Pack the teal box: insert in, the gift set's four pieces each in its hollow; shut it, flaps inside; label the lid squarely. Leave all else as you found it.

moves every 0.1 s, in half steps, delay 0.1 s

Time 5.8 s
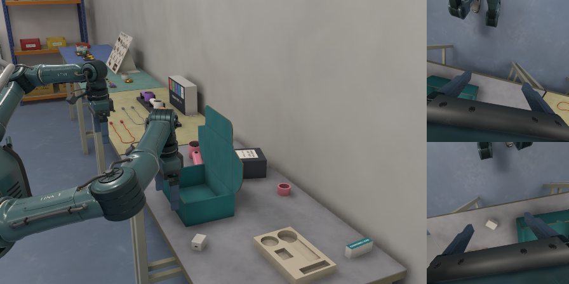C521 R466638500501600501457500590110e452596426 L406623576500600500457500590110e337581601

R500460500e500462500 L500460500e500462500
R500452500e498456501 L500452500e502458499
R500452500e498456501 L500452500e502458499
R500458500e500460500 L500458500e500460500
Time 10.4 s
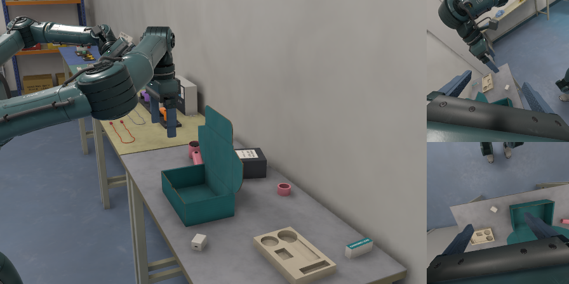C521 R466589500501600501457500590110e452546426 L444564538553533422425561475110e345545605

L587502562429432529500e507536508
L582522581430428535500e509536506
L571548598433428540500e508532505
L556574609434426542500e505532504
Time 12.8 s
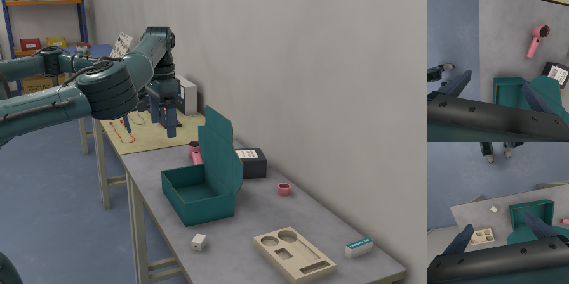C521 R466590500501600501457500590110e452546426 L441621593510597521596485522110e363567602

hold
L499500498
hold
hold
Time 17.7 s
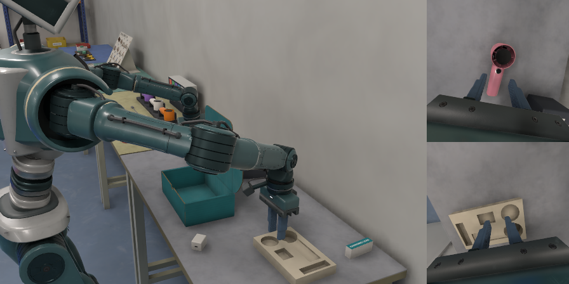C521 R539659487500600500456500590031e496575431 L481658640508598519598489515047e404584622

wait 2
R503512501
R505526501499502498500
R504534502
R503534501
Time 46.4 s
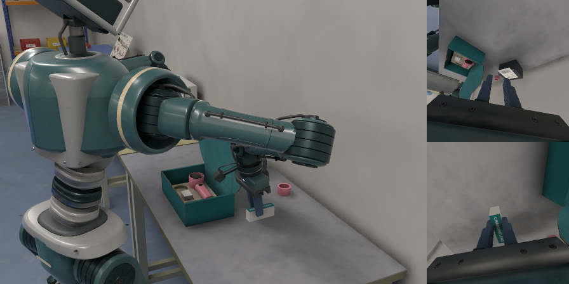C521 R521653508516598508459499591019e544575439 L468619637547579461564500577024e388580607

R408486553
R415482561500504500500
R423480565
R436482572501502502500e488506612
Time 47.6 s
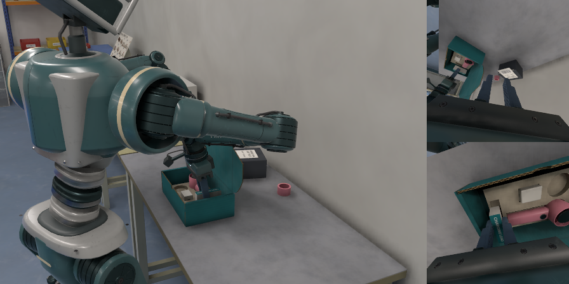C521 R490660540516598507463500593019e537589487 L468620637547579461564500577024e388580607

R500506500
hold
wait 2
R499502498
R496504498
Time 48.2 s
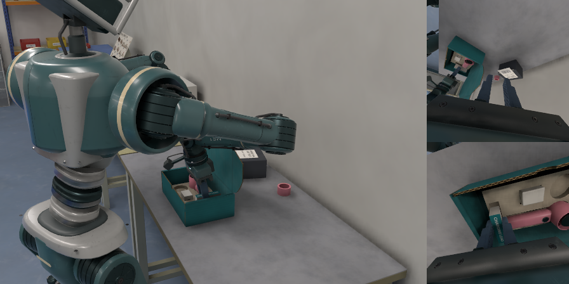C521 R490662540516598507463499593019e536590488 L468620637547579461564500577024e388580607

R493508497
R495508499
R497510499
R500510500
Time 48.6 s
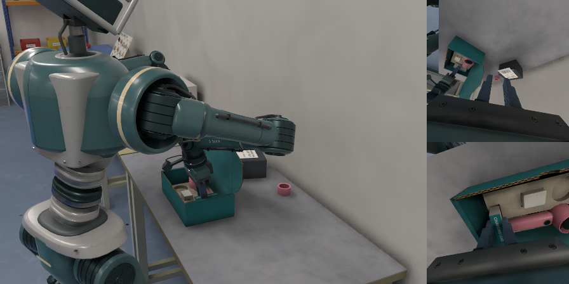C521 R489663540516598507463499593019e535592488 L468620637547579461564500577024e388580607

R500510500
R500510500
R500510500
R500510500
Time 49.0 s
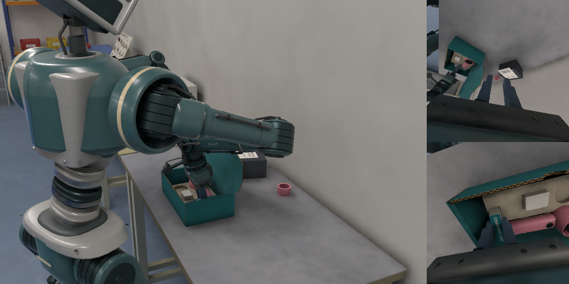C521 R489666540516598507463499593019e535593488 L468620637547579461564500577024e388580607

R499510498
R499510498
R500508500
R500500500
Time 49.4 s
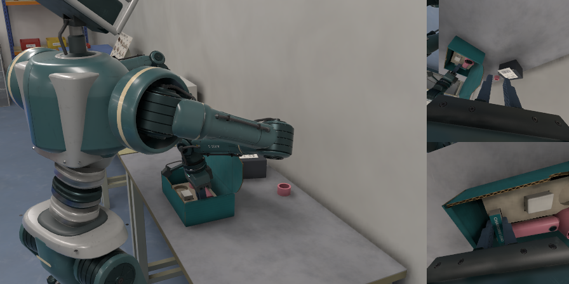C521 R488668540516598507463499593019e535593488 L468619636547579461564500577024e388580607

hold
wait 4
R501500502500500500508
R501498502
hold
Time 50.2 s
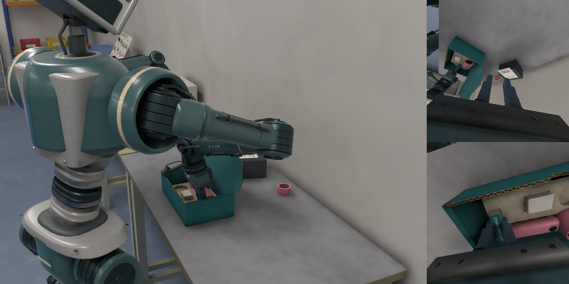C521 R489668540516598507463499593020e535593488 L468620637547579461564500577024e388580607

R500498500
R500498500
R500494500
R500484500
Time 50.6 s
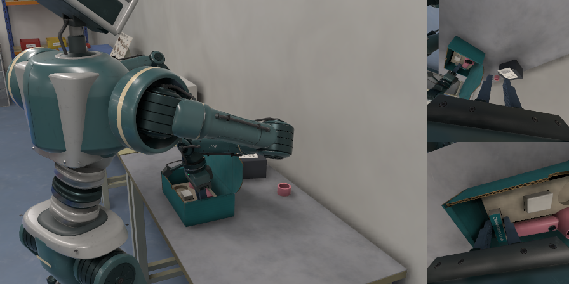C521 R489667540516598507463499593027e535593488 L468620637547579461564500577024e388580607

R500470500
R499452498
R502442496
R513448487
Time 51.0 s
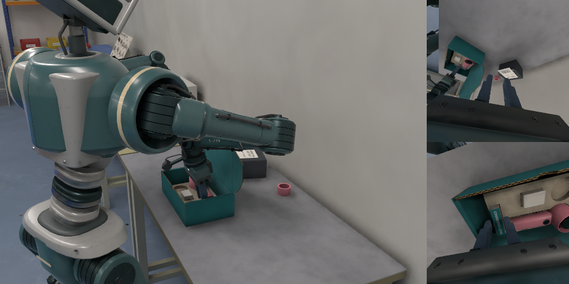C521 R489659540516598507463499593027e537588488 L468620637547579461564500577024e388580607

R523460477500500500503
R540474457499496498500
R553486440501490497500
R564494428501486497500
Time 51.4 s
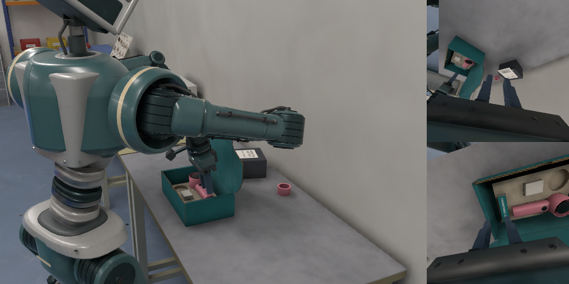C521 R495651533517598508461500592030e542583476 L468620637547579461564500577024e388580607

R569500425501486495505
R574506429501486495500
R577508435501484497503
R583508448501484497500
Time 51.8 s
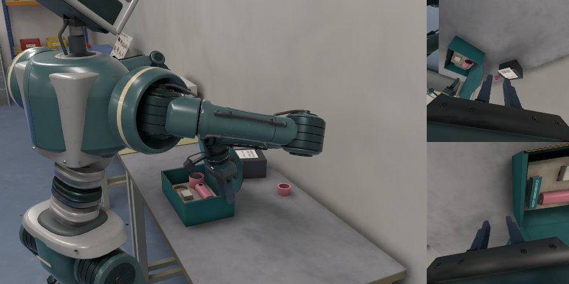C521 R511651517519598511451500587038e545577450 L468620637547579461564500577024e388580607

R585508463502486496500
R579508487502486496500
R573506512500488496505
R573508540500488496500
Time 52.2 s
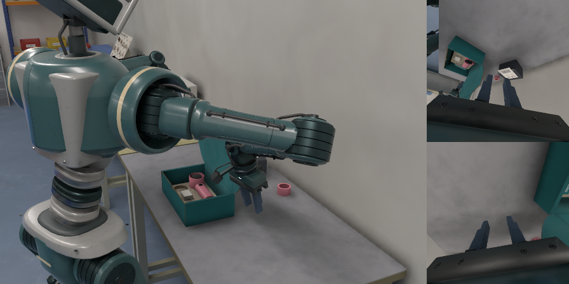C521 R529653511520597515442499581042e543574437 L468619636547579461564500577024e388580607

R574510560502484496503e509496539
R566508575503484498500
R561508585502486496503
R550508591502486496500
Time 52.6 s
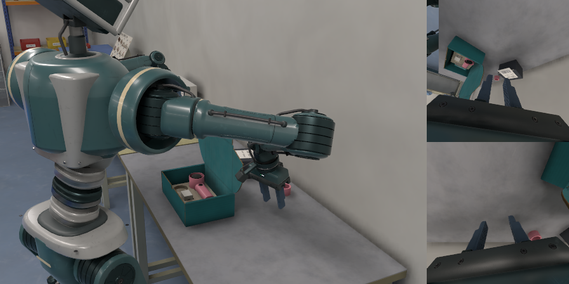C521 R544655525520596518433500574049e546574448 L468620637547579461564500577024e388580607

R543508593502486496500
R534508599505488497500
R528508600505488497505
R523508603503486498500
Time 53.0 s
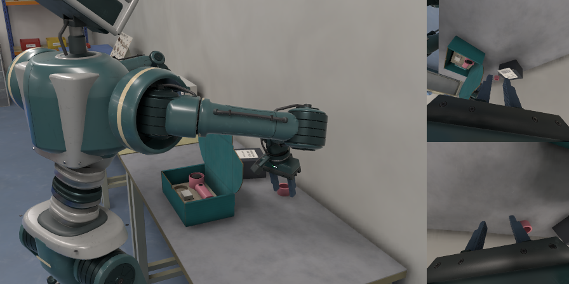C521 R553657546521595523426500567053e545577466 L468620637547579461564500577024e388580607

R518508604503488498500
R515510594502490496500
R512508582502490496503
R508504563502492499500
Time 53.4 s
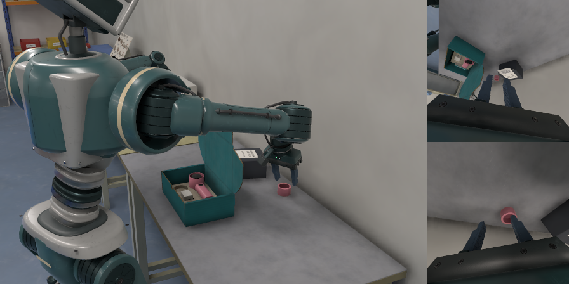C521 R557658566520595526421500561054e542580480 L468620637547579461564500577024e388580607

R504504542502494499500
R502502520
R501500506
hold
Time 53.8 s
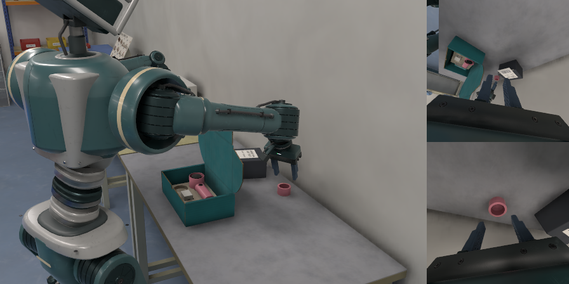C521 R558659576520594528418501557057e538582489 L468620637547579461564500577024e388580607

hold
hold
R500514500
R499526503501500502500
R497530502
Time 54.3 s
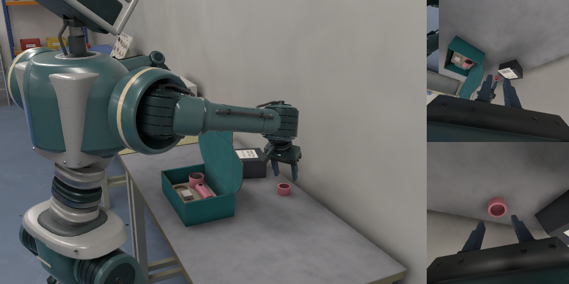C521 R558661576520594528418500557057e537583490 L468620637547579461564500577024e388580607

R498530501502500499500
R498530501502500499500
R500528500500500500497
R500526500
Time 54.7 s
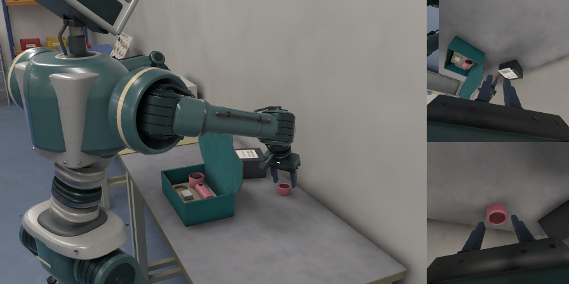C521 R558668576520594529418500557056e535587491 L468620637547579461564500577024e388580607

R500522500500500500497
R500512500500500500497
R500504500500500500497
R500500500500500500497
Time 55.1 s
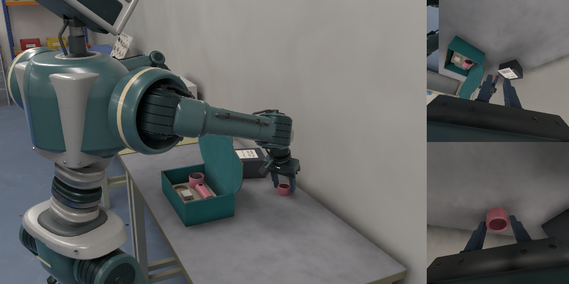C521 R558671576520594529418500557050e534589492 L468620637547579461564500577024e388580607

R500500500500500500497
R500500500500500500497
R500500500500500500497
R500500500500500500497
hold
R500500500500500500497
R500498500
R499484498
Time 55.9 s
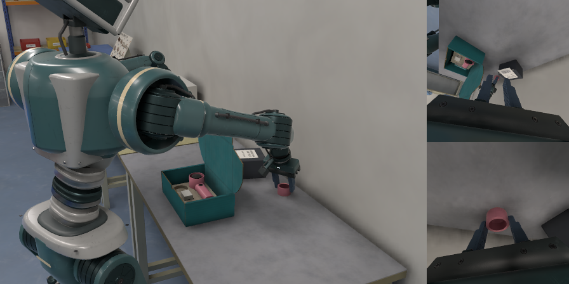C521 R558671576520594529418500557045e534589492 L468620637547579461564500577024e388580607

R499470494
R496462479
R493460462500502500500
R489464436500506500500e534464433
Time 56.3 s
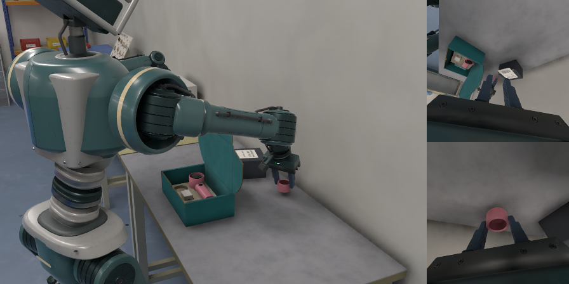C521 R557664573520594529418500557045e539584486 L468620637547579461564500577024e388580607

R483470414500506500500e535464418
R479476400500506500500
R476482395500506500500
R473486397501508502500
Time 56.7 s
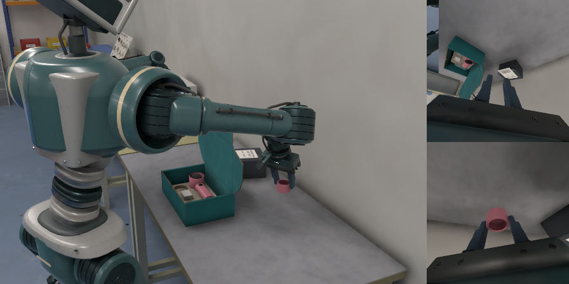C521 R553658554521594528421500561045e545577465 L468620637547579461564500577024e388580607

R468488400501508502500
R462488402498506501500
R454488404498506501500
R445488409500506500500
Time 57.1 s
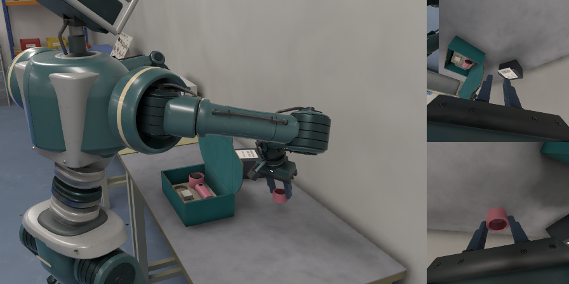C521 R546655532522594527424499565045e545575445 L468620637547579461564500577024e388580607

R440488420500506500500
R431490439498506501500
R422490460498506501500
R417488487499506498500e506506522
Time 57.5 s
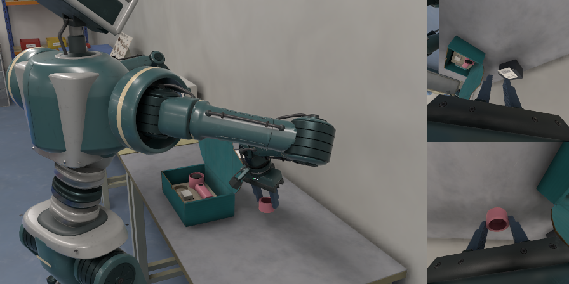C521 R531653516523594526427499569045e543575435 L468619636547579461564500577024e388580607

R416488509499506498500e513512556
R416486535500506500500e515520587
R415486553499506503500
R422484568498506501500
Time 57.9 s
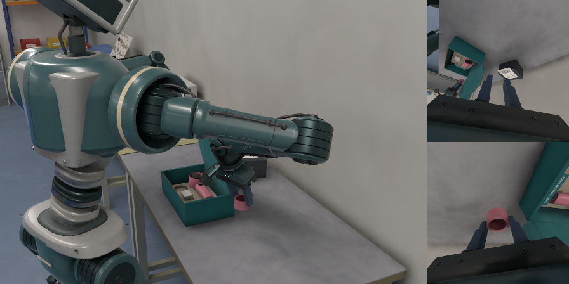C521 R513650520525594525431499572045e545579453 L468620636547579461564500577024e388580607

R426486575500506500500
R425490578500506500500
R428498578500506500500
R429504580501506502500
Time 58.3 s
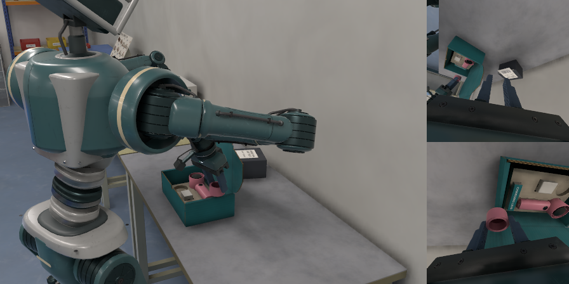C521 R498647534526594523434500575045e543583475 L468620637547579461564500577024e388580607

R429510580501506502500
R431516579500506500500
R432518581502506499500
R436522580503504501500
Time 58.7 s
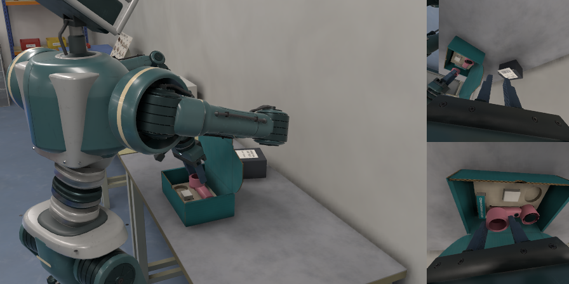C521 R481650554527594522438500579045e527590503 L468620637547579461564500577024e388580607

R444528578501504502500
R460532566
R478534548
R490536527
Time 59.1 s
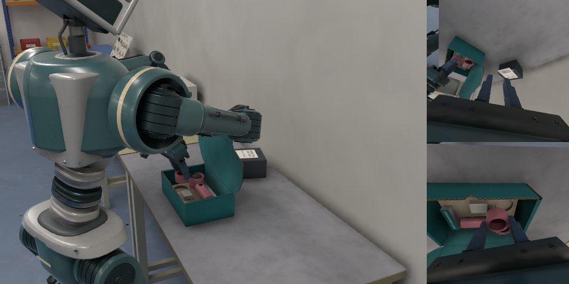C521 R470656569527594521441499580045e515593514 L468620637547579461564500577024e388580607

R498534513
R500520504
R500506500
hold
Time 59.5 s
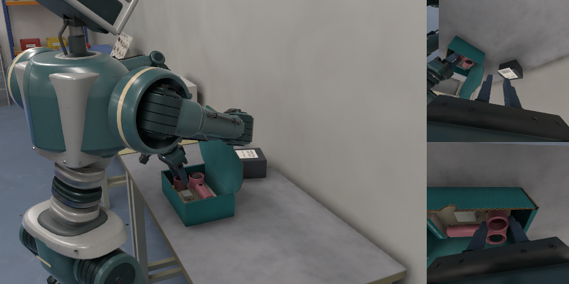C521 R469662572527594521440499580045e513595514 L468620637547579461564500577024e388580607

hold
hold
R500502500
R499506498499500498500
R499510498
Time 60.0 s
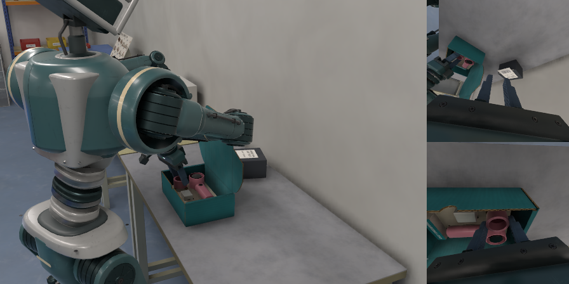C521 R469662572528594521440499580045e513596514 L468620637547579461564500577024e388580607

R499510498
R499510498
R500510500
R500510500
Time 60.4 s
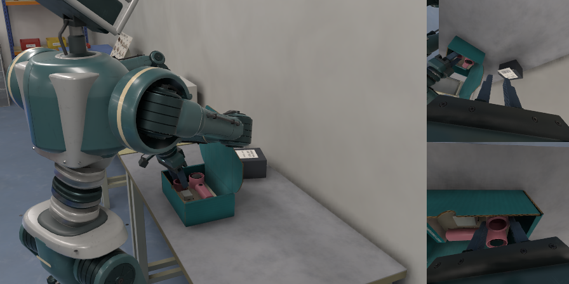C521 R469665571528594521440500580045e512597514 L468620637547579461564500577024e388580607

R500512500
R500512500
R500510500
R500508500
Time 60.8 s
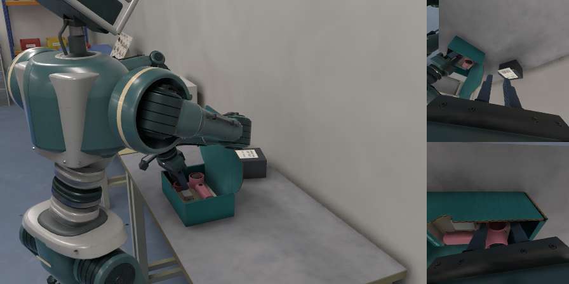C521 R469667571528594521440500580045e512598514 L468620637547579461564500577024e388580607

hold
R500500500
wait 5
R500500500500500500508
hold
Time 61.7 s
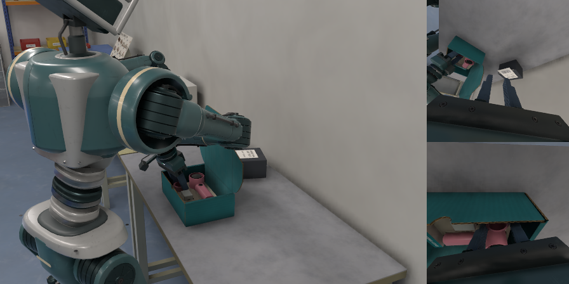C521 R469667571528594521440500580045e512598514 L468620637547579461564500577024e388580607

R500498500
hold
hold
hold
